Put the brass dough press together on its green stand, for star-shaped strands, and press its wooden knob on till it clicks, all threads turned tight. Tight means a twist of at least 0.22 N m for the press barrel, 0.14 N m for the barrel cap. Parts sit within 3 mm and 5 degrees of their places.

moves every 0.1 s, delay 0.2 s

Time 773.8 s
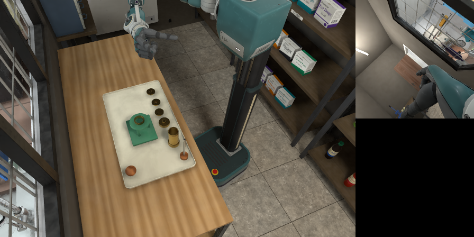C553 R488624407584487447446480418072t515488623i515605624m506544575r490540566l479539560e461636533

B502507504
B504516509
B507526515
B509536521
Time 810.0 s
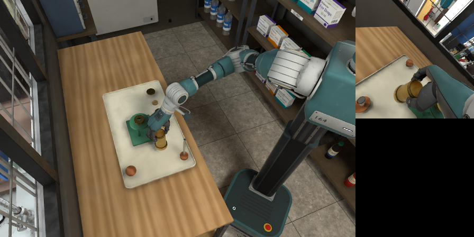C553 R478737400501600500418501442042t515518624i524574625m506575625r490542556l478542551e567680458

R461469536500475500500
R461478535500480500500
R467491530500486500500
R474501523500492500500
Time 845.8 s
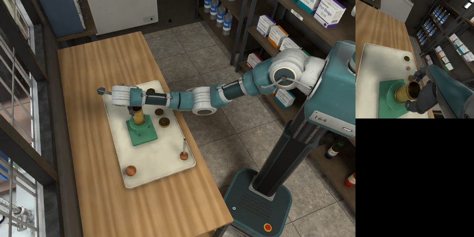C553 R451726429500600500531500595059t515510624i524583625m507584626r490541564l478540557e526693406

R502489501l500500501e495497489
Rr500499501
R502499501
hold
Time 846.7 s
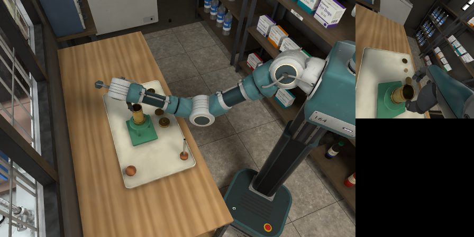C553 R451717429500600500531500595059t515510624i523584625m507583626r490540566l478539559e524693397

Rt501483498i494515497m501472454
hold
hold
Rm500500496
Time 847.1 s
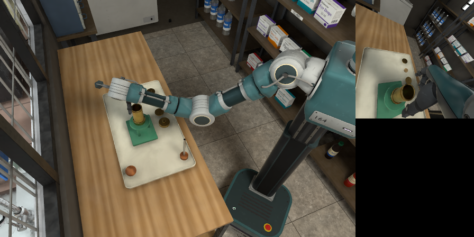C553 R451717429500600500531500595068t515491624i516603625m506545583r490540566l478539559e524693397

hold
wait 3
R504495498t499510501i499488502e498499493
R508491496500498501500t499515501i499483502e502503486
R518491490500488502500t500515501i500484501e518518485
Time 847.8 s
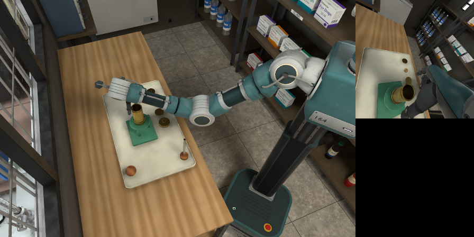C553 R451717429500600500531500595072t516488623i516606623m506544574r490540566l478539559e524693397

R528493486501477504500t500513500i500488500
R532497484502469506500t500514500i500488500
R530499486501466507500t500514500i500488500
R527503487500465506500t500512500i500488500
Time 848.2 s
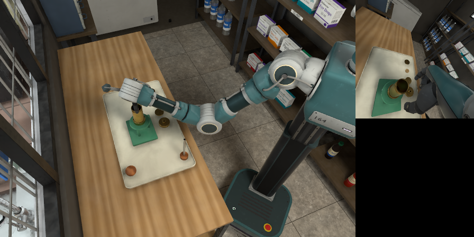C553 R457714425497600500516501599045t515505624i515587625m506544574r490540566l478539559e531700392

R525504488499465506500t500509500i500489500
R523504488499464506500t500508500i500495500e549517520
R522503489498464507500t500502500i500495500e548513523
R521503490497465506500t500503500e545508523
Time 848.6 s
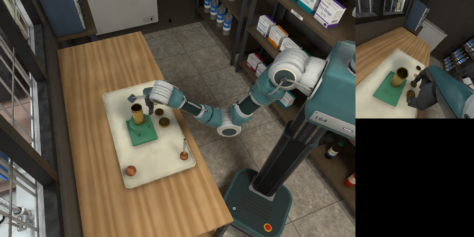C553 R467715419489599497468499595023t515520624i515572625m506544574r490540566l478539559e552712396

R521504491496465505500i500496499e542505523
R520504490495465505500t501511498i501489497m500500498r500501498l501500499e539501525
R520505490494464504500t500501500i500499500m500500499r500501500l501500500
R519505489494464504500t501506498i501495499m500500499r500500499l500500499
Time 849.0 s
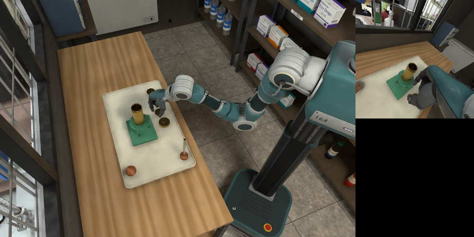C553 R477717413485598485423498563015t515525624i515566625m506544574r490540566l478539559e571716405

R519505489494464503500t499496501i499506502m500500501r500500501l500500501
R520506488493465502500i499504501
R520507488493465501500r500500501
R521508486493464500500t500499500
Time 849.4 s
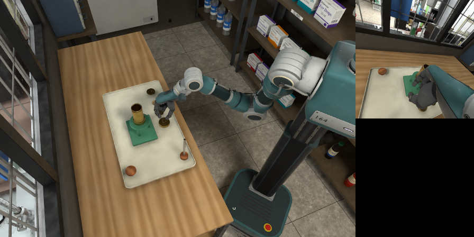C553 R484718408491596472402497519010t515529624i516564625m506544573r490540566l479539559e584714416

R523509485493465499500
R527511482493468499500
R530512480494473499500e506496506
R526511482497483499500
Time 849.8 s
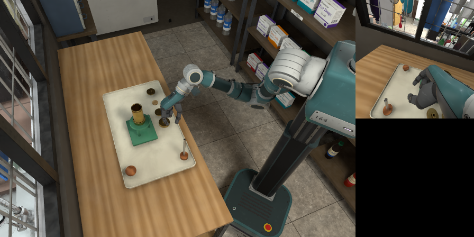C553 R494721403508592463404496472014t515527624i515567626m506544574r490540566l479539560e589709427

R519508486
R510505491
R504503496
hold
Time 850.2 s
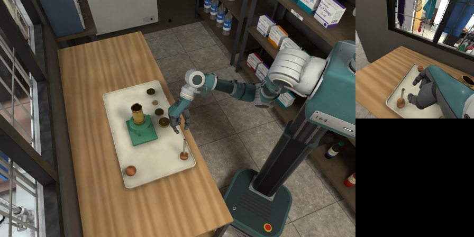C553 R503725397516591462412495453014t515527624i515567626m506544574r490540566l479539560e593709428

R501501499
hold
hold
hold
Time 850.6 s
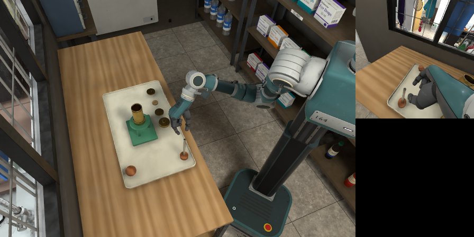C553 R504726396516591461412496453014t515527624i515567626m506544574r490540566l479539560e594709427

hold
hold
R500500499
hold
R500500499
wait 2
R501503497
R502508495
R503516491500499499500
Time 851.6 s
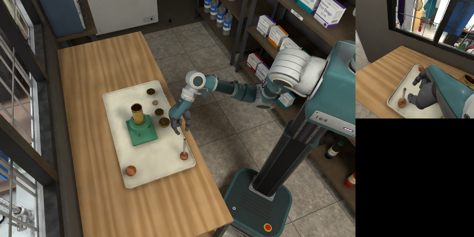C553 R504726396516591461412496453014t515527624i515567626m506544574r490540566l479539560e594709427

R503522488
R503523488
R504521490
R504515493
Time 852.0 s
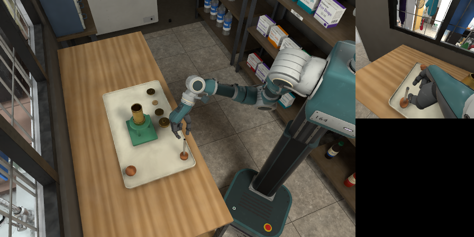C553 R504732393517591462412496452014t515527624i515567626m506544574r490540566l479539560e596710425

R503509495
hold
hold
hold
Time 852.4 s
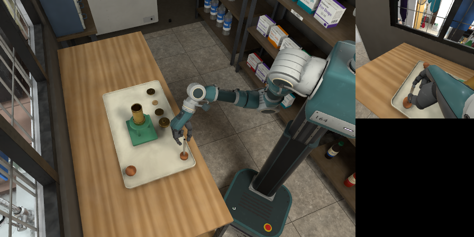C553 R506738390517591462412497452014t515527624i515567626m506544574r490540566l479539560e598711422

Rt500504500i500494500
hold
Rt500504500i501494500
Rt500504500i501494500
Ri501494500
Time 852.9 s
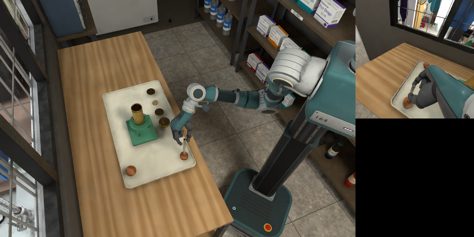C553 R506738390517591462412496453011t515528624i515564626m506544574r490540566l479539560e598711422

Rt500504500i500494500
Rt500504500i501494499
Rt500499500i500498499
Rt500505498i501493497r500500499l500500499
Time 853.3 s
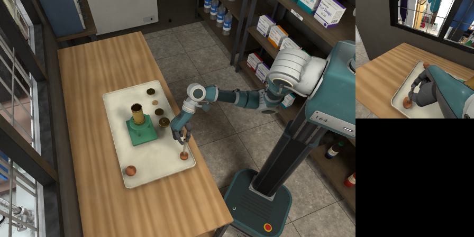C553 R506738390517591462412496453003t515533624i516557626m506544574r490540566l479539560e598711422

Rt501511497i502489496m500500497r500500497l500500497
Rt501515495i502486495l501500497
Rm500500497r500500497
Ri503486495m500500497r500500497l501501498
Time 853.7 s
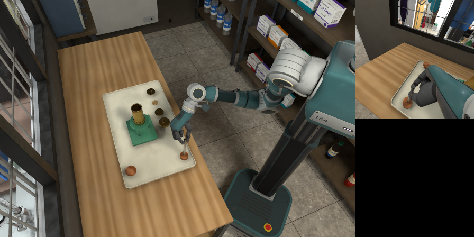C553 R505738390517591462412496453000t515534624i516554625m506544573r490540565l478540559e598711422

Rt502513496m500500497l501500498
Rm500500497r500500497l500500498
Rm500500497r500500497l500500498
hold
